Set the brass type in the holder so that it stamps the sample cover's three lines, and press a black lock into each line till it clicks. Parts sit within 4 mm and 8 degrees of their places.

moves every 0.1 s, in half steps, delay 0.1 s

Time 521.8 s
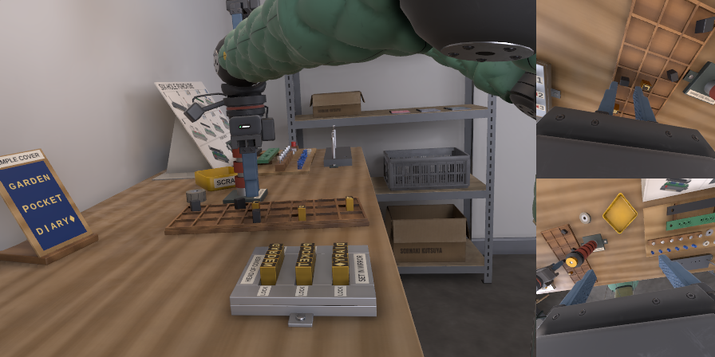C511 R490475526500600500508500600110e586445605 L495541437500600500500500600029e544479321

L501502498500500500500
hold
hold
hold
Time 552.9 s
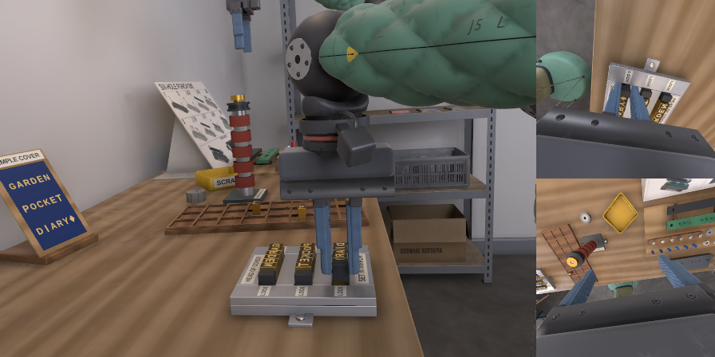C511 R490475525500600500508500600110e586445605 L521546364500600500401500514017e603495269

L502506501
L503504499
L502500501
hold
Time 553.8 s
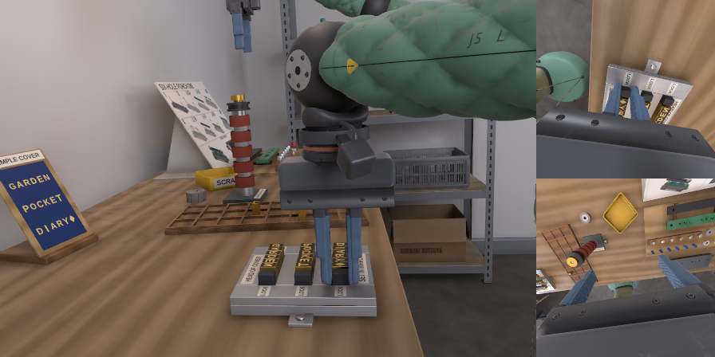C511 R490475525500600500508500600110e586445605 L521548364500600500401500514017e604495268

L502520501e491500503
L502520501e490494505
Le491502503
hold
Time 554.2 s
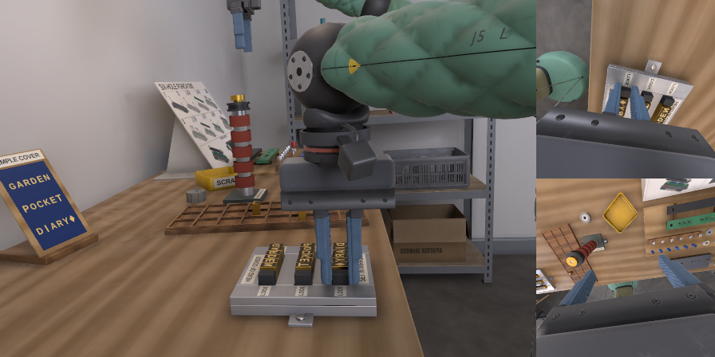C511 R491475525500600500508500600110e586445604 L521548364500600500401500514017e604494268

hold
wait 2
L502514501
L504508501
L504504501
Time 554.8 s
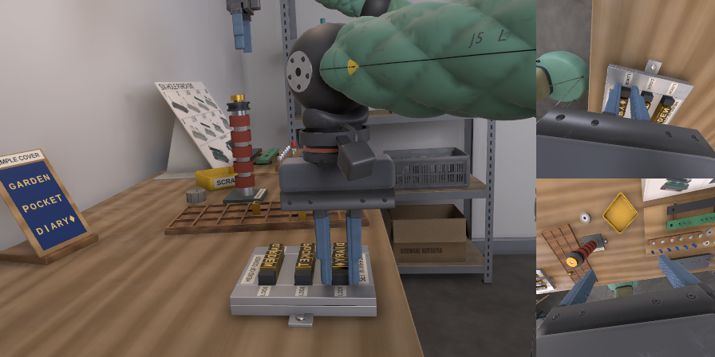C511 R490475525500600500508500600110e586445604 L521548364500600500401500514017e604495269

L504500501
L504498501
L504496501
L504494501
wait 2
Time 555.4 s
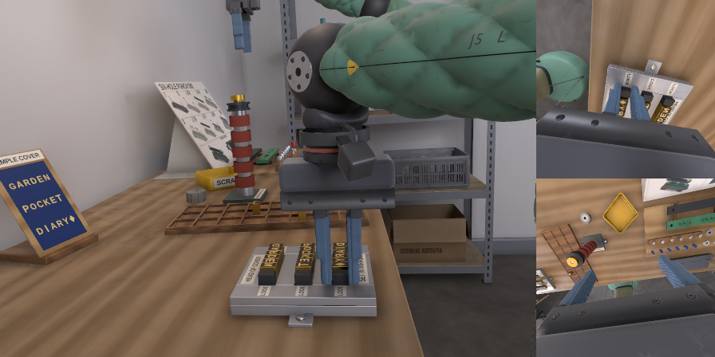C511 R490475525500600500508500600110e586445605 L521548364500600500401500514017e604495268

hold
L501496503500500500512
hold
hold
hold
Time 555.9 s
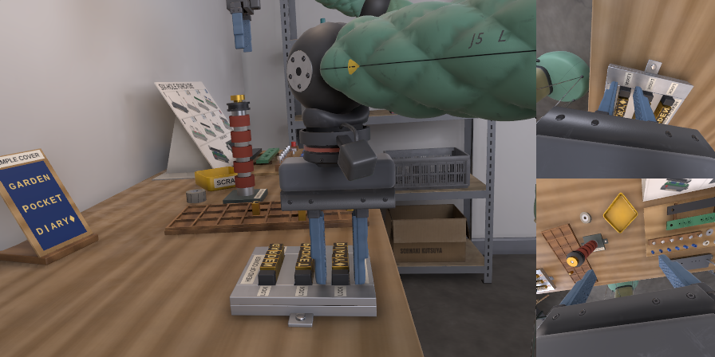C511 R490475525500600500508500600110e586445605 L521548364500600500401500514029e604495268

hold
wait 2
L504480501
L503464503
L497448516
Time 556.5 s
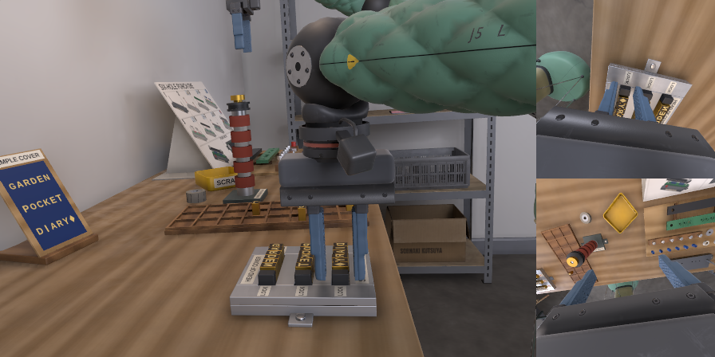C511 R490475525500600500508500600110e586445605 L521546364500600500401500514029e604495268

L489440532500500500540e459466522
L483434551500500500540e443454534
L478432562500500500540
L479440563500500500520
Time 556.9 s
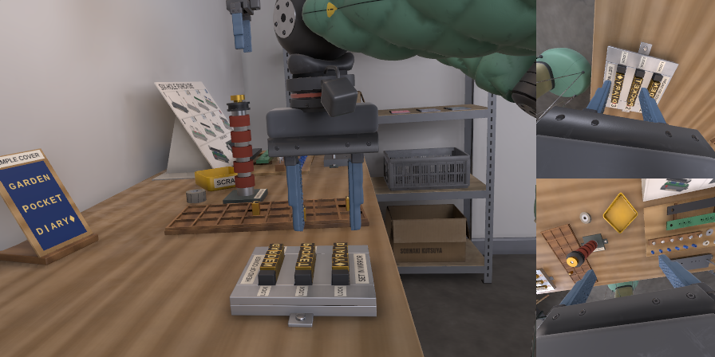C511 R490475525500600500508500600110e586445605 L518534372500600500401500514061e598488272

L483450553
L487462540
L491474527
L497482516
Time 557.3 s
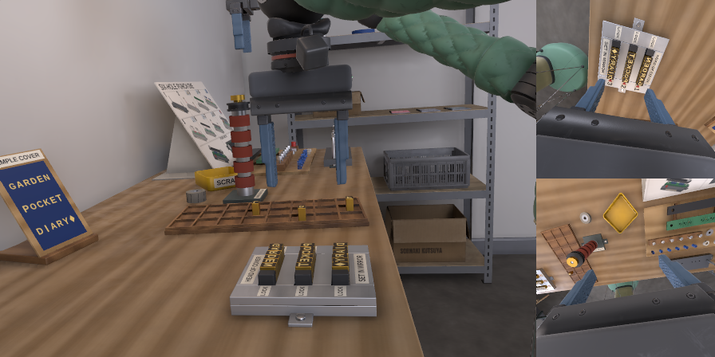C511 R490475525500600500508500600110e586445604 L514524382500600500401500514070e588481279

L501490509
L503494505
hold
hold
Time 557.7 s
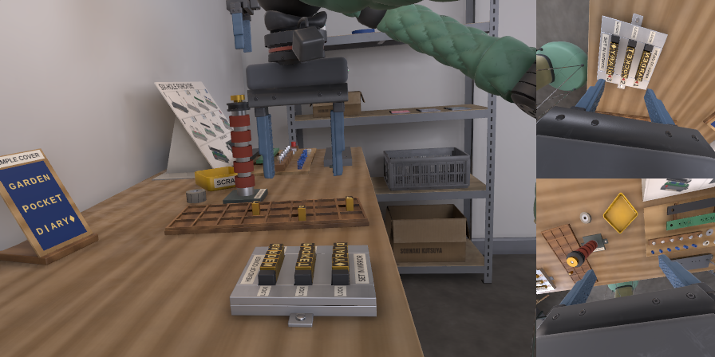C511 R490475525500600500508500600110e586445605 L514523383500600500401500514070e586480280

hold
hold
hold
hold
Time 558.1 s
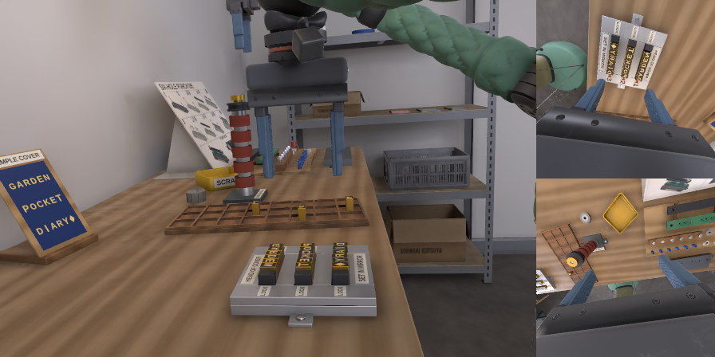C511 R490475525500600500508500600110e586445605 L514523383500600500401500514070e586480280

hold
hold
hold
hold
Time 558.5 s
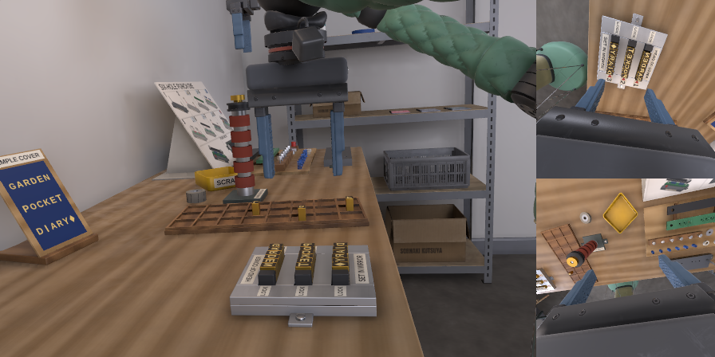C511 R490475525500600500508500600110e586445605 L514523383500600500401500514070e586480280

done
